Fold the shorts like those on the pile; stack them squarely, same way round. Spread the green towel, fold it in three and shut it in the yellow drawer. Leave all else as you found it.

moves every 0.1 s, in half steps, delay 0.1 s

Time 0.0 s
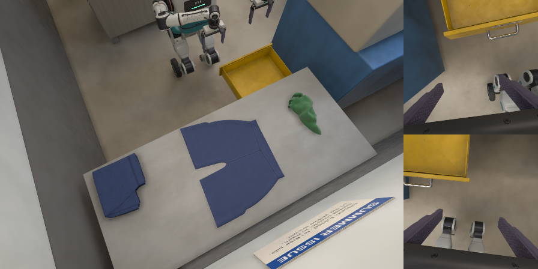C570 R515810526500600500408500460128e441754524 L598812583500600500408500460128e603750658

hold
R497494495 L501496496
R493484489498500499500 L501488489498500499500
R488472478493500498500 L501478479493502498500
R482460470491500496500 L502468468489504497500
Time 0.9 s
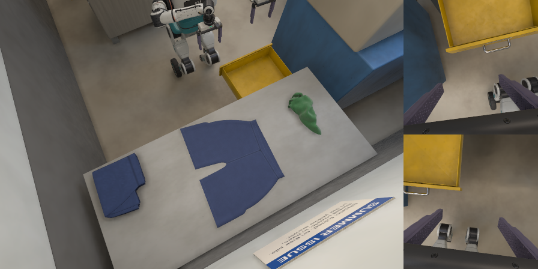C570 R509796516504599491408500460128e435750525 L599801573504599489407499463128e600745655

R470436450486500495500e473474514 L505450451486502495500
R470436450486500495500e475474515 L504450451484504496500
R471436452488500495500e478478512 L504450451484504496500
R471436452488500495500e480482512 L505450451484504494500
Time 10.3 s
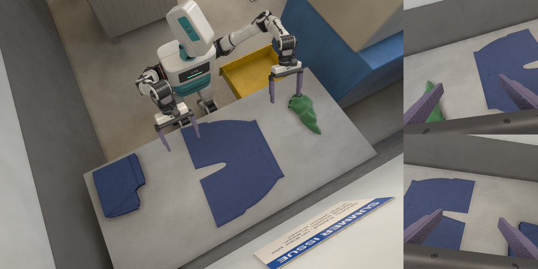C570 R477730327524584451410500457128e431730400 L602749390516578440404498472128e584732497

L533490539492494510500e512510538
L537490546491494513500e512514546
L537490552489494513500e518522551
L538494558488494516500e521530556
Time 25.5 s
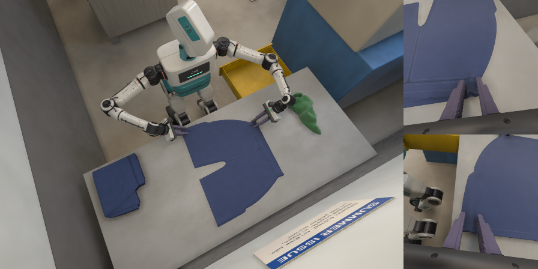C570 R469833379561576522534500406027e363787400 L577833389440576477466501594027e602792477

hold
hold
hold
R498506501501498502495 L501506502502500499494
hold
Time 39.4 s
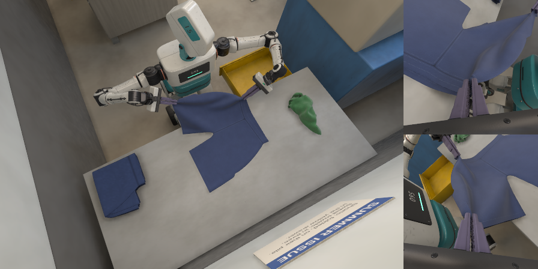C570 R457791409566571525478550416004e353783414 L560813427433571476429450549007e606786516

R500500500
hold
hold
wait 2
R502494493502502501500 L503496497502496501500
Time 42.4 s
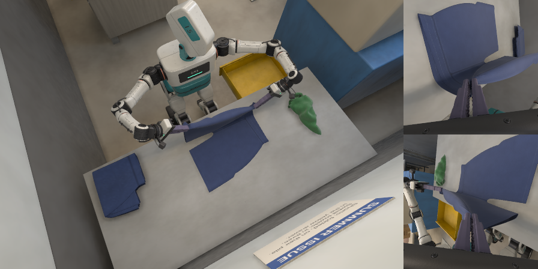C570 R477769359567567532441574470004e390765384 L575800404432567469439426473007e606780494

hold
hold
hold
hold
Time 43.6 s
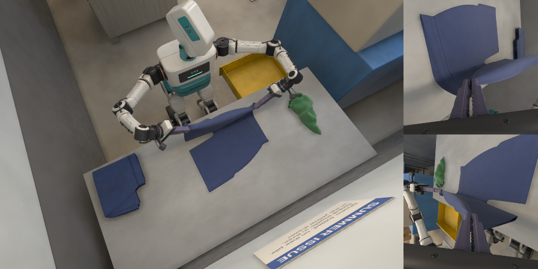C570 R478768357567567531439574471004e391764384 L575800403433567468439426472007e606780494

hold
hold
hold
hold
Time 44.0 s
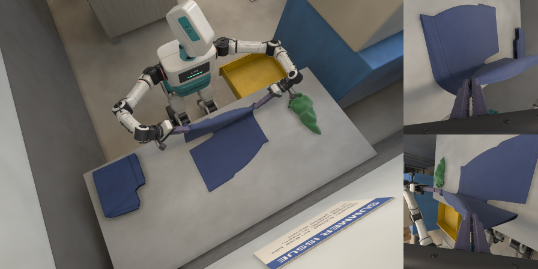C570 R478768357567567531439574471004e391764384 L575800403433567468439426472007e606780494

hold
R498500501 L501500502
R497500503 L499500504 B502500500
R496500507 L498500509 B504500500
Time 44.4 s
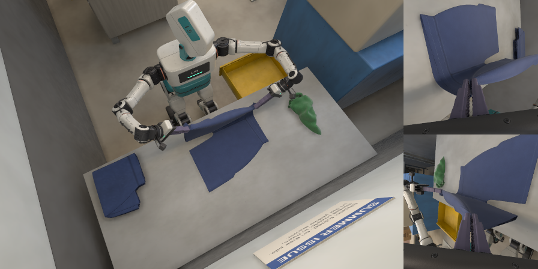C570 R478768358567567531439574471004e391764384 L575800403433567468439426472007e606780494

R494500510 L497500511 B506500500
R493498512 L495498512 B507500500
R492498515 L493498514 B508500500
R490498517 L494500518 B509500500
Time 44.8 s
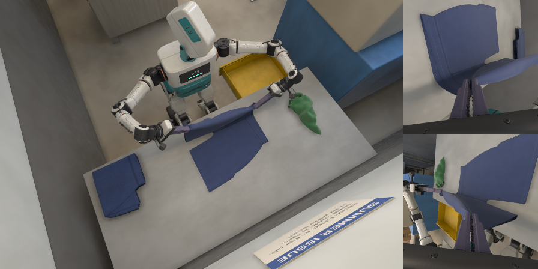C570 R478768358567567531439574471004e390765382 L575799403433567468439426472007e607780494

R491500519 L491500521 B511500500
R489500522 L491500521 B512500500
R487500522 L490500523 B513500500
R488498526 L488500526 B513500500
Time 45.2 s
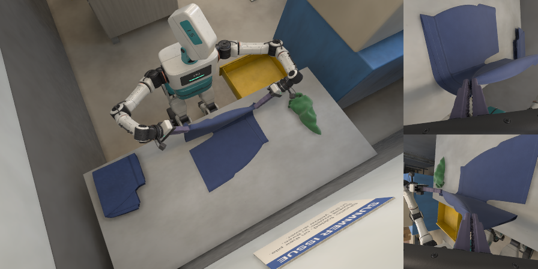C570 R478768358567567531439574471004e388766380 L575800403433567468439426472007e610781494

R486498526 L489500528 B514500500
R484500527 L487498530 B515500500
R484500527 L487498530 B516500500
R485500529 L487500530 B516500500
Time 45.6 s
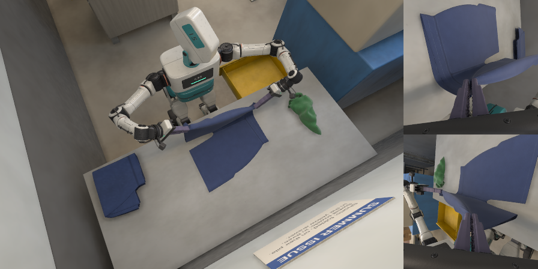C570 R477768358567567531439574471004e386768376 L575799404433567468439426472007e612782495

R486498531 L487500530 B517500500
R486498531 L487500530 B517500500
R485500529 L487500530 B517500500
R485500529 L486500531 B516500500
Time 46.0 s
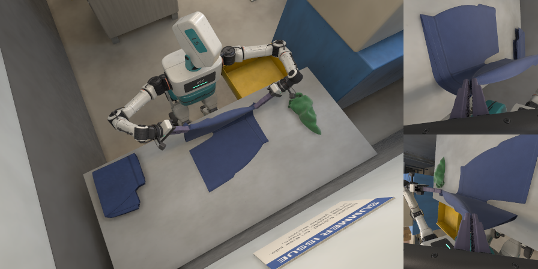C570 R478768358567567531439574471004e385769372 L575799403433567468439426472007e615783494

R486498531e479500516 L486500531 B516500500
R485498529 L487500530 B516500500
R486500526 L489500528 B515500500
R486500526 L489500528 B514500500
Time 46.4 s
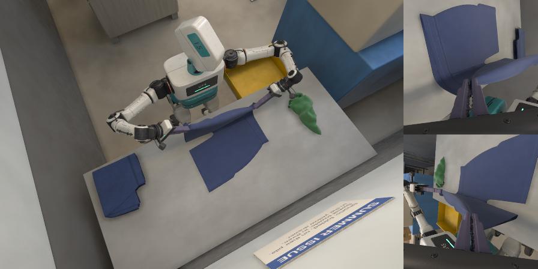C570 R477768358567567531439574471004e383770369 L575799403433567468439426472007e617783494

R486498526 L489498528 B514500500
R488498524 L490498523 B513500500
R491500519 L491500521 B512500500
R491500519 L493500520 B510500500
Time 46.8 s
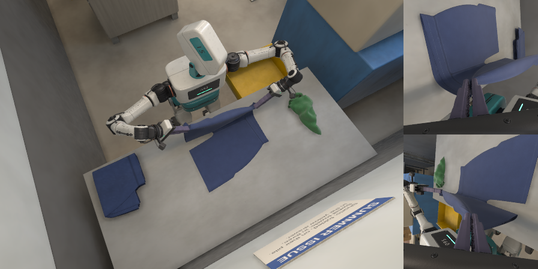C570 R477768358567567531439574471004e383771366 L575799403433567468439426472007e619783494

R490500517 L493500519 B509500501
R492498515 L494500516 B508500500
R493498512 L495500514 B507500500
R494500510 L496500509 B506500500
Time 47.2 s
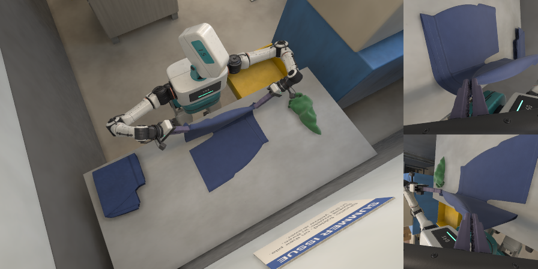C570 R478768358567567531439574471004e383772364 L575799404433567468439426472007e619784494

R496500507 L498500507 B504500500
L499500504 B502500500
hold
R498498501
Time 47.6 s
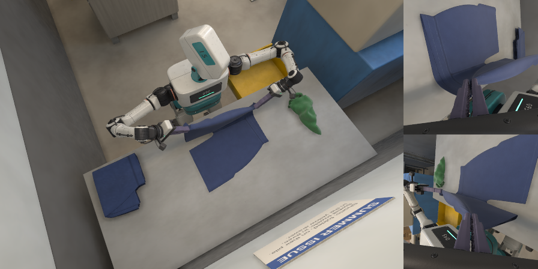C570 R478768358567567532439574471004e383773363 L575800403433567468439426472007e620784494

hold
hold
hold
R500500500 L500500500
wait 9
R502504493502504501500 L501502498502496501500
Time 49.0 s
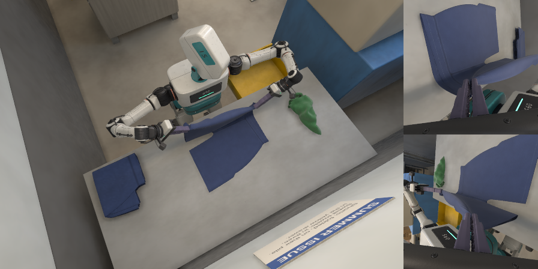C570 R478768358567567532439574471004e383773363 L575800403433567468439426472007e620784494

R505510486507508502500 L505504495505494505500
R507518480511510503500 L508508490510490506500
R509524473516514504500 L508512485512486507500
R513530465518518506500 L508514483515482510500
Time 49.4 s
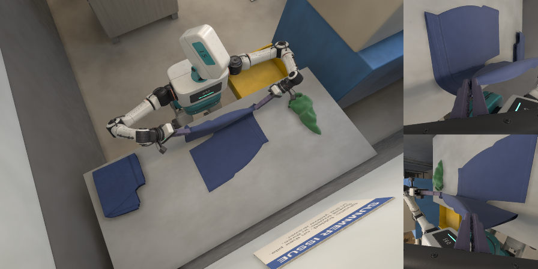C570 R479771355568567532436574479004e383773363 L576801402433566468444426464006e620784493

R514534461520522505500 L509514481518480512500
R514534459520522507500 L511514480520480511500
R514534459520522507500 L509516481520480511500
R516534458520522507500 L511516480518478512500
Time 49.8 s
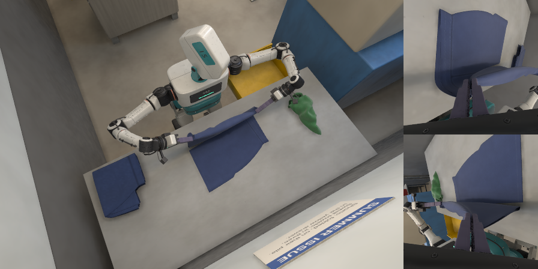C570 R482777347569565531432573498004e383775362 L577804398432565467455427449006e620784492

R516534458520522505500 L511516480518478512500
R514534459520522505500 L511516480518480512500
R514534459520522507500 L511516480518480512500
R516534458522522506500 L511516480518478512500
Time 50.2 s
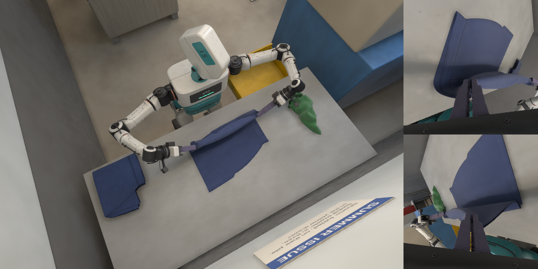C570 R486786337571563530430568524004e385777360 L580808393431563465473432432006e621785490

R516534458522520506500 L511516480520478511500
R514536459520522507500e510500491 L511514480520480511500
R514536459520522505500e510500491 L511516480518480512500
R514534461520522505500e513502488 L509518481518480512500
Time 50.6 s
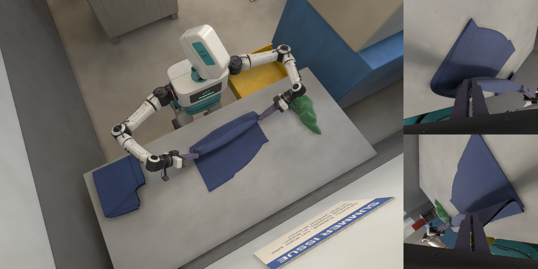C570 R489794328573562529432558545004e388778357 L582811389431562463491441420006e622785487

R515538463520520507500 L509518481518480514500
R515538463522520506500 L509518481518480514500
R515538463522522504500 L509520481518478512500
R515538463522522504500 L509520481518480512500
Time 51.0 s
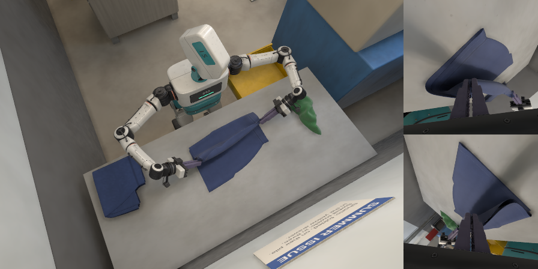C570 R493802320575560528438546564004e391779354 L584815385430560461509453412006e622786485

R515538463522520504500 L509518481518480514500
R515540463522520506500 L511520478518480514500
R515538463520522507500 L509520481518480514500
R515538463520522505500 L509520481518480514495
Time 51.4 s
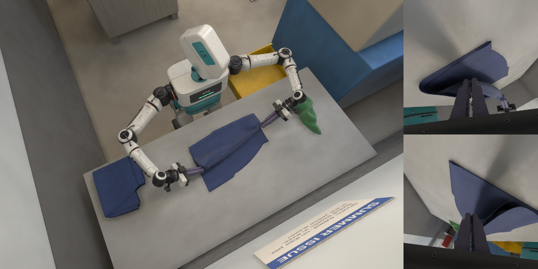C570 R496811312576559527448532579004e396781351 L586820380430559458527468409006e623787483

R515538463520520505500 L509518481518480512500
R512536466520518505500 L510518483517482510500
R511530472518516504500e518502491 L508516485515484510500
R509522479513512503500 L506512490510488508500
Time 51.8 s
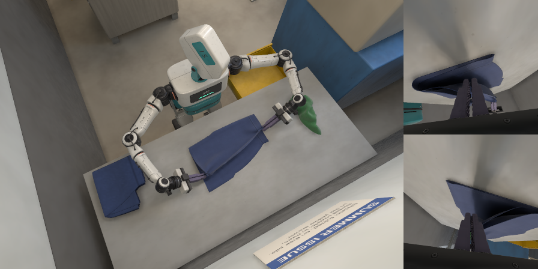C570 R499819305578558525459517590003e401783348 L588824376431558456542483411006e623788480

R506514484507508502500 L504508493507492504500
R502508491504506501500 L503504497503496503500
L502500499501498502500
hold
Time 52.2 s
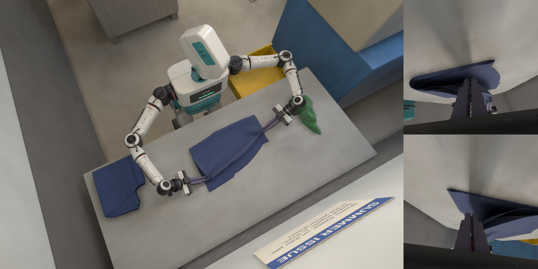C570 R500822302579557524464511592003e403784347 L589826375431557455547489413004e623789479

hold
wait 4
R499502498 L502502499
R501506496501500502500 L503504497502498499500
R504510493502502501500 L505506495504498501500
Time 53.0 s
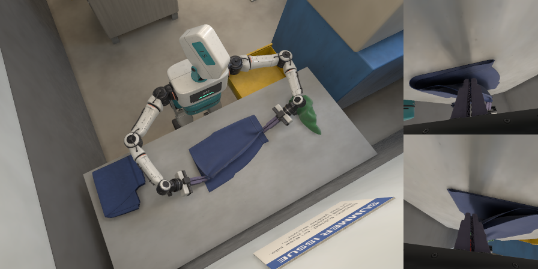C570 R500822302579557524464511592003e403784347 L589825375431557455547488413004e623789479

R504514491504504501500 L507508494505498503500
R503516489505504503500 L506508492505496503500
R505518488505504503500 L506510492505496503500
R507518488505504503500 L508510492505496503500
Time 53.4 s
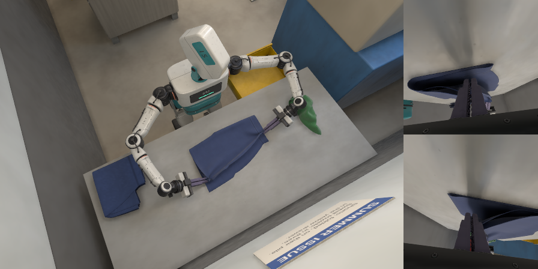C570 R501825300578557524465508593003e406785346 L590827373431557456549492413004e623789477

R505518486504504501500 L508510490
R505516488502504501500 L506510492502496501500
R503514489502504501500e512514497 L505510495504496501500
R502510491e509514495 L505506495
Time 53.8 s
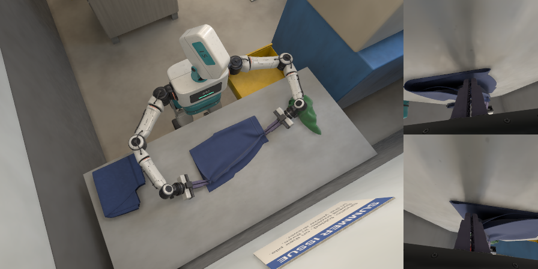C570 R503828298578557524467505594003e409786344 L591829371431557455551495414004e624790475

R502508493502502501500 L505504495502498501500e502494491
hold
hold
hold
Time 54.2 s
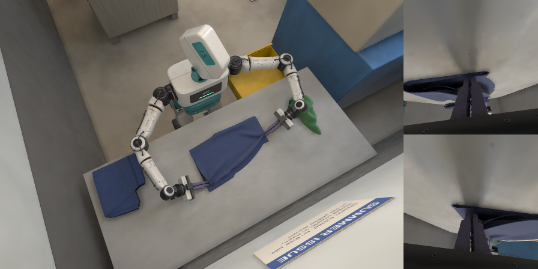C570 R503830296578558524468503595003e411788343 L592830370431558455553497415004e624789474

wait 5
R498500494500500500514 L501500498500500500513
R501502489500500500531 L504500493500500500531
R503502489 L506500490
R503502489500502500500 L506500492
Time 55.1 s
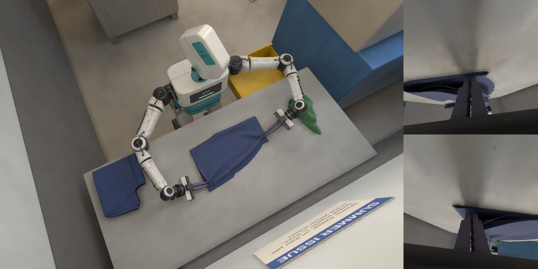C570 R503830295578558524468503595003e412788343 L592830369431558455553497415004e624789473

L503498495
hold
hold
hold
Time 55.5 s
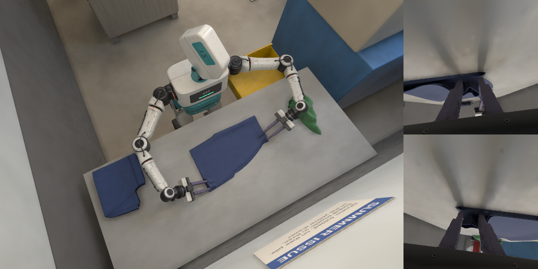C570 R504831294578557524469503595034e413789343 L593830368431558455553497415035e624789472

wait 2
R493498498 L507498502
R484496494 L516498506501500502500
R474492488 L525496510
R469490486 L532494512
